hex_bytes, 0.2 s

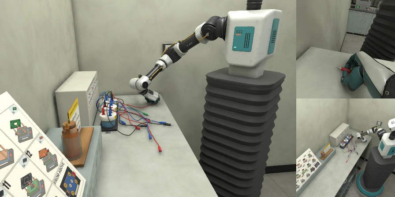R 33 516 1403, 2 88 48, 100 0 -4, 0, tips 18 35 106, 19 55 108, 7 44 66, -10 40 59, -21 40 54. Base. Camera 512, 0 33 95, 100 0 0

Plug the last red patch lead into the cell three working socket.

8307F77BD800800800FFF7F48037F08008008008008017E28018067F07FE8087F3800800800
